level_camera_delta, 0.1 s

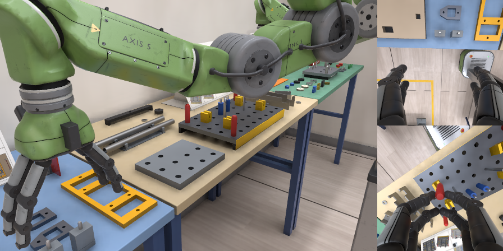R 286 264 1204, -1 100 0, -93 -1 -36, 14, tips 19 -15 147, 18 15 147, -18 6 144, -18 -9 143. L -177 269 364, 0 100 0, 63 0 78, 126, tips 18 74 147, 18 -74 147, -18 -74 147, -18 74 147. Base. Camera 1322, 0 38 93, 100 1 0

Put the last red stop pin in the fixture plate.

R546509515500500499486t500509497i500487495m500496499r500504499 L500500500500500500500 B500500500
